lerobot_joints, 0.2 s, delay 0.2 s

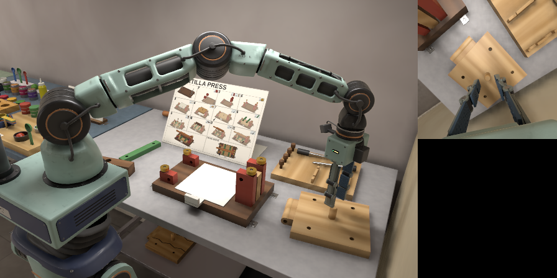R joints 37 69 -43 51 42 72 39, 419 -544 952, 0 0 -100, 94 -35 0, 41. Torso joints 432. Base. Camera -390 -637 1500, 76 47 -45, 52 -85 0
{"j1.pos": 37.5, "j2.pos": 68.7, "j3.pos": -43.2, "j4.pos": 51.4, "j5.pos": 42.1, "j6.pos": 72.3, "j7.pos": 38.9, "grip.pos": 30, "t1.pos": 431.9, "forward.pos": 0.0, "left.pos": 0.0, "turn_left.pos": 0.0}

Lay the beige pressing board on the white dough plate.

{"j1.pos": 37.7, "j2.pos": 70.0, "j3.pos": -42.6, "j4.pos": 51.2, "j5.pos": 42.3, "j6.pos": 71.0, "j7.pos": 38.8, "grip.pos": 30, "t1.pos": 431.9, "forward.pos": 0.2, "left.pos": -0.2, "turn_left.pos": 0.0}
